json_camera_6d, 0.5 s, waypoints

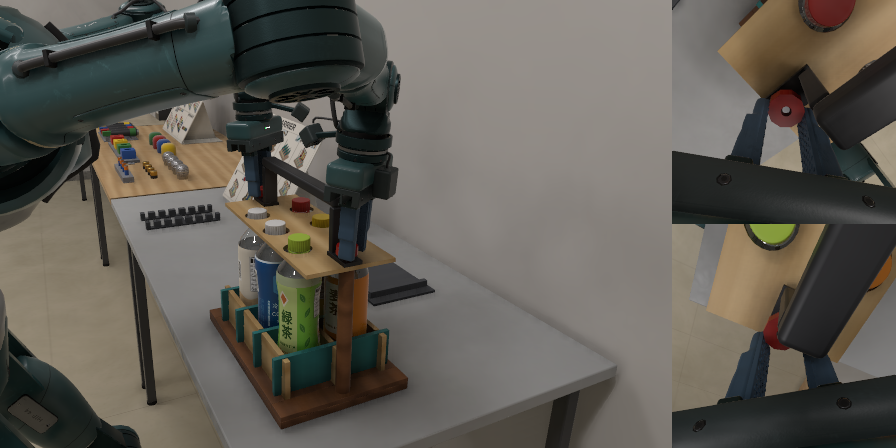R 22 29 741, -8 93 36, 42 -29 86, 28. L -136 -66 999, 4 95 31, -42 29 -86, 27. Base. Camera 1262, 2 -94 -33
{"right": {"position": [0.022, 0.029, 0.741], "rotation": [-0.903, -0.223, 0.368, 0.422, -0.293, 0.858], "gripper": 0.028}, "left": {"position": [-0.136, -0.066, 0.999], "rotation": [0.908, 0.097, -0.408, -0.418, 0.295, -0.859], "gripper": 0.027}, "base": [0.000, 0.000, 0.000]}

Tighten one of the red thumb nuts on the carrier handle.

{"right": {"position": [0.014, 0.030, 0.736], "rotation": [0.043, -0.392, 0.919, 0.999, 0.036, -0.032], "gripper": 0.025}, "left": {"position": [-0.128, -0.067, 1.004], "rotation": [-0.044, 0.270, -0.962, -0.999, -0.038, 0.035], "gripper": 0.026}, "base": [0.000, 0.000, 0.000]}
